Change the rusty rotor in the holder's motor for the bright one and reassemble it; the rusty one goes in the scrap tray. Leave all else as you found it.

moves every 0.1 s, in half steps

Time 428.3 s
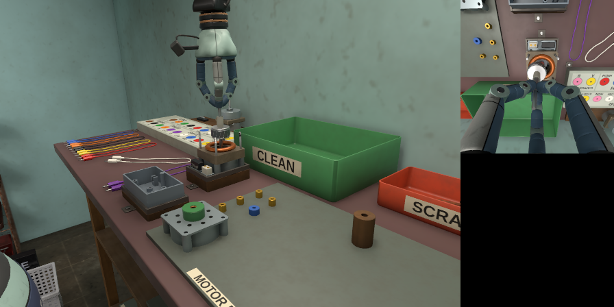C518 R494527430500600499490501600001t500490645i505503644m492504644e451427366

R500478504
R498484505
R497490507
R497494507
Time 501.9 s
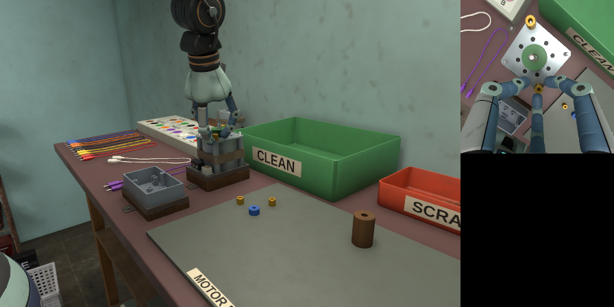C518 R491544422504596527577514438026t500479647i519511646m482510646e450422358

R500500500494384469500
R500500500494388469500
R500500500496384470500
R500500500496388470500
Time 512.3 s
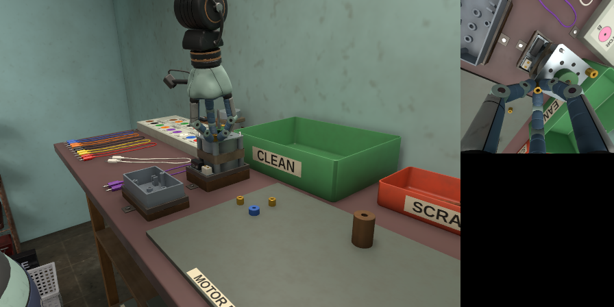C518 R491544422503599517584489552008t500489647i511506646m489507646e451424360

R500500500503618519500
R500498500505616519500
R500498500505618519500
R498498499505616519500i487496493m510489494
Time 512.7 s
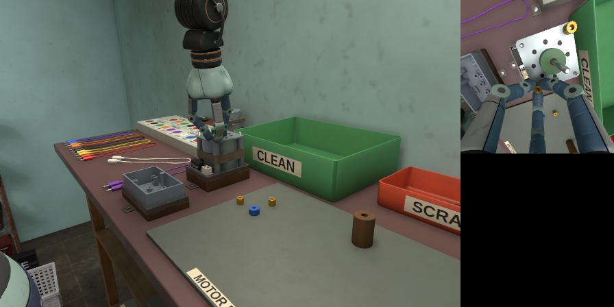C518 R491544422503599517595503468008t500489647i511506646m490507645e451424360

R498498499505614519500
R498498499505616519500
R498500499503618519500
R498500499503618519500
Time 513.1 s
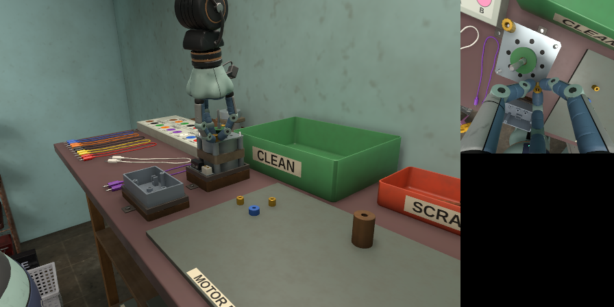C518 R492544422503599517536515408008t500488647i511506646m490507646e451424360

R498498499505616519500
R498498499505616519500
R498500499504602517500
R498500499502574512500
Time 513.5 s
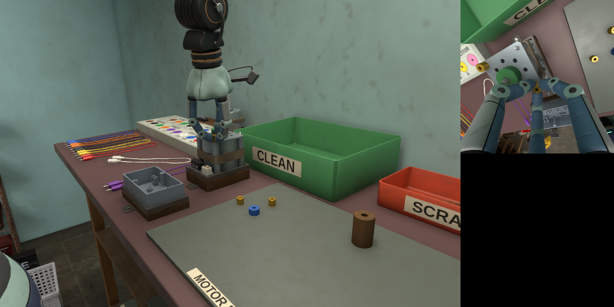C518 R492544421503598517458517411008t500488647i510505646m489506646e451424360

R498498499503546508500t500506497i493499497m505494496
R496498500505520504500t500501500i499500500m501500500
R496500500508484497500t500498500i502501500m499501500
R496500498512436483500t500496500i503502500m497502500
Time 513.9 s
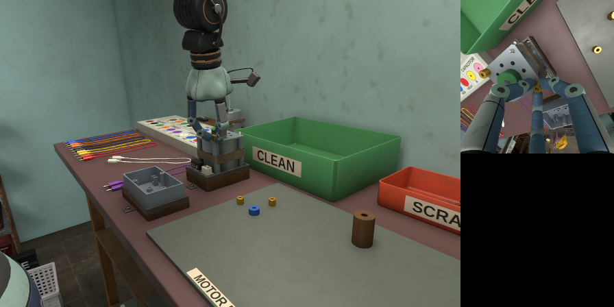C518 R491544422503598522456521413012t500486648i513506646m489507646e451423359

R497500497509402474500t500491499i507504500m492504500
R499500497503390473500i507505500
R500500500498386471500t500495499m495502500
R502502501496386470500i502502500
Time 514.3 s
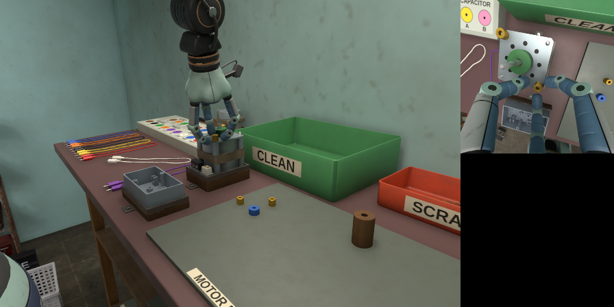C518 R491544421504596527538523411027t500478647i519511646m482510646e450422357

R500500500496386470500t500501500
R500500500496386470500i499499500
R500500500494386469500
R500500500494386469500
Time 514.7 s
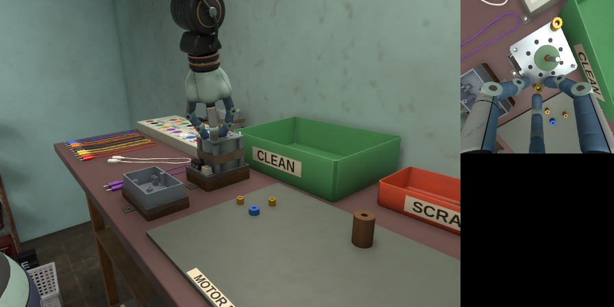C518 R491544421504596526596503471026t500479647i519510646m482510646e450422358

R500500500496384470500
R500500500495388472500
R500500500494388469500
R500500500494384469500
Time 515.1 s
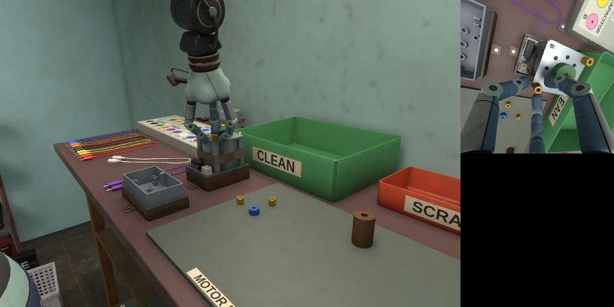C518 R491544421505596526583482553026t500479647i518510646m482510646e450422358

R500500500496386470500
R500500500496386470500
R500500500496386470500
R500500500494384469500
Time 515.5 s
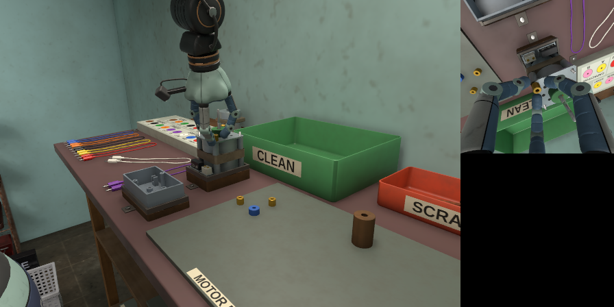C518 R491544421504596527510473596026t500479647i518510646m482510646e450422358

R500500500494384469500
R500500500494386469500
R500500500496388470500
R500500500496386470500
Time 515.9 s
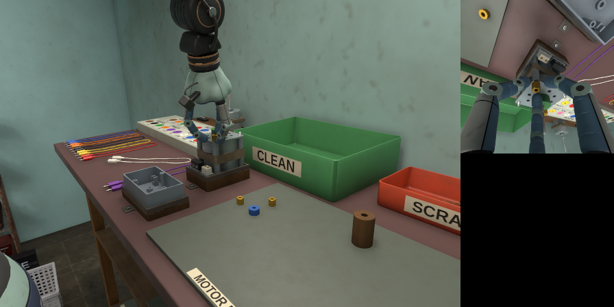C518 R491544421505596526430484569026t500479647i518510646m482510646e450422358

R500500500496386470500
R500500500494386469500
R500500500494386469500t500505500i496498501m503499501
R499500502490384472500
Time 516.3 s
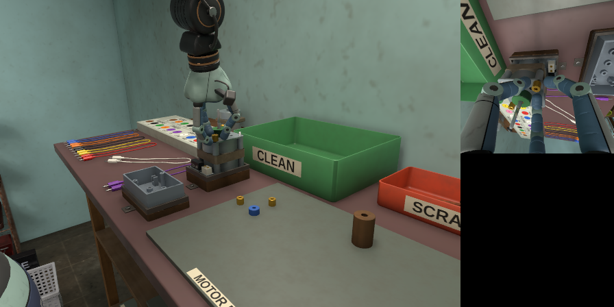C518 R491544421504597526401507491023t500481647i517510647m482510647e450422358

R500500500486396477500t500506500i496498500m504498500
R502500501485424485500t500506500i495497500m505497500
R501500503486452492500t500506500i495497500m505497500
R499500502493478497500t500501500i495497500m505497500
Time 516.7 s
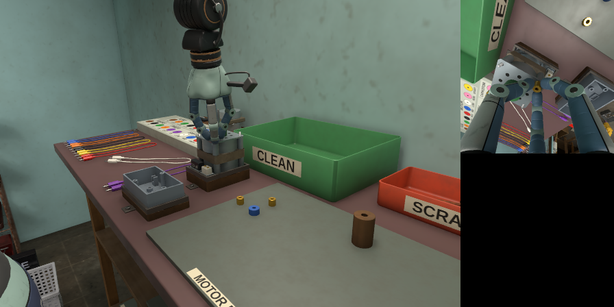C518 R491544422503598518418513444012t500487648i512507647m488507647e451423360

Rt500499499i494497499m505497499
R498500499500500500500i499499499m505497500
Rt500506498i495497497m504498498
R501500503500518504500t500511496i491495495m508496495
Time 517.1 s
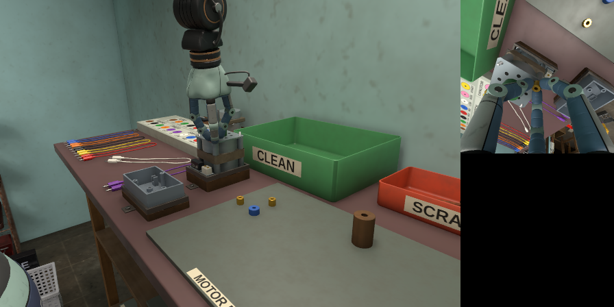C518 R491544421503598518418512444010t500486647i512506647m490506647e451423360

R502500501502564512500t500511496i489495494m508496494
R500500500502600516500i489494494m508495495
R498500499503614519500i489494494m508493495
R500500500503616519500t500510496i488493494m510493494
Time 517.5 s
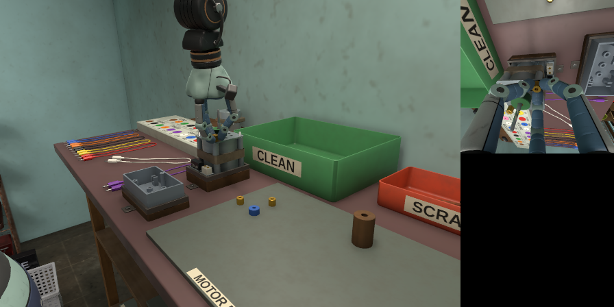C518 R491544422503598517401501512009t500487647i511506647m490506647e451424360

R500498500505620519500t500511495i487493493m511492493
R499498502505620519500i487492492m512492492
R499500502504616521500m512491492
R500500500504614521500
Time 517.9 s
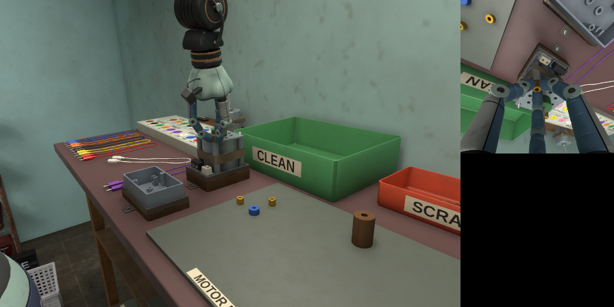C518 R492544422503598517447487584008t500488647i510506647m490506647e451424360

R498500499502618520500
R497498501503618519500
R499498502505616519500
R500500500505614519500
